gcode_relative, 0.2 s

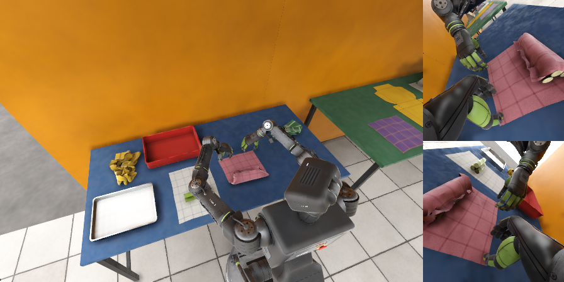R 606 -95 846, 0 1 -100, 12 99 1, 45, tips 15 17 124, 21 77 125, 4 77 125, -12 78 122, -27 80 109. L 597 85 845, 1 0 -100, -14 99 0, 46, tips 15 -17 124, 21 -77 125, 4 -77 125, -12 -78 121, -28 -79 109. Base. Camera -146 403 1909, 64 -19 -74, -31 -95 -2

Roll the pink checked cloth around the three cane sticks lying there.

T1 G91 G1 X-0.8 Y0.7 Z-11.5 A0.0 B0.0 C0.0 S45.9
T2 G91 G1 X2.0 Y-0.6 Z-11.1 A0.0 B0.0 C0.0 S46.3
